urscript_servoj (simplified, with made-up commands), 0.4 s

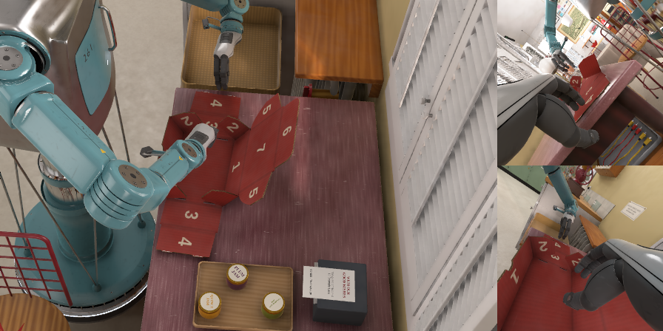R joints 84 41 -126 110 5 -5 70, 371 -61 887, -1 27 -96, 36 90 25, 40, tips 15 19 124, 21 74 125, 4 74 125. L joints 25 30 -17 42 106 -90 -130, 388 267 783, 12 -55 -83, 10 84 -54, 50, tips 15 -14 124, 21 -79 126, 4 -79 125. Torso joints 379. Base. Camera 513 -1057 2224, -1 59 -81, 99 11 6
right: servoj([1.4733, 0.7184, -2.1995, 1.9167, 0.0893, -0.0859, 1.2232])
right: rq_move(149)
right: set_thumb([0.015, 0.019, 0.124])
right: set_index([0.021, 0.074, 0.125])
right: set_middle([0.004, 0.074, 0.125])
left: servoj([0.4361, 0.5315, -0.2966, 0.7254, 1.8570, -1.5785, -2.2670])
left: rq_move(122)
left: set_thumb([0.015, -0.014, 0.124])
left: set_index([0.021, -0.079, 0.126])
left: set_middle([0.004, -0.079, 0.125])
set_torso([0.379])
set_base([0.000, 0.000, 0.0000])

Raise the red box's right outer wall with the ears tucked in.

right: servoj([1.5846, 0.4595, -2.4146, 1.8555, 0.0641, -0.2367, 1.1120])
right: rq_move(148)
right: set_thumb([0.015, 0.020, 0.124])
left: servoj([0.4341, 0.5319, -0.2962, 0.7305, 1.8571, -1.5767, -2.2641])
